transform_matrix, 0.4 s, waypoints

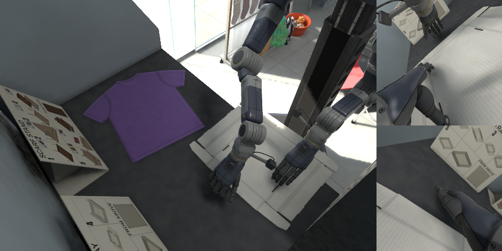R 621 108 780, -8 0 -100, 99 6 -8, 0, tips 63 97 79, 23 81 106, 5 86 113, -13 79 106, -32 70 92. L 401 197 768, 2 0 -100, -100 0 -2, 96, tips 15 36 106, 21 -130 107, 4 -130 109, -13 -131 105, -30 -124 84. Base. Camera 970 356 1738, -34 -47 -82, -77 64 -4
right matrix: -0.063 0.995 -0.083 0.621 0.998 0.063 0.000 0.108 0.005 -0.083 -0.997 0.780; gripper: 0.000; thumb: 0.063 0.097 0.079; index: 0.023 0.081 0.106; middle: 0.005 0.086 0.113; ring: -0.013 0.079 0.106; little: -0.032 0.070 0.092
left matrix: 0.001 -1.000 0.015 0.401 -1.000 -0.001 0.003 0.197 -0.003 -0.015 -1.000 0.768; gripper: 0.096; thumb: 0.015 0.036 0.106; index: 0.021 -0.130 0.107; middle: 0.004 -0.130 0.109; ring: -0.013 -0.131 0.105; little: -0.030 -0.124 0.084
base: 0.000 0.000 0.000

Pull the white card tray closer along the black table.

right matrix: -0.063 0.994 -0.085 0.620 0.997 0.066 0.038 0.104 0.043 -0.082 -0.996 0.778; thumb: 0.065 0.095 0.079; index: 0.023 0.080 0.105; middle: 0.005 0.084 0.111; ring: -0.013 0.078 0.106; little: -0.031 0.069 0.092
left matrix: 0.001 -0.997 0.081 0.401 -1.000 -0.001 0.003 0.194 -0.003 -0.081 -0.997 0.771; middle: 0.004 -0.130 0.108; little: -0.031 -0.125 0.083
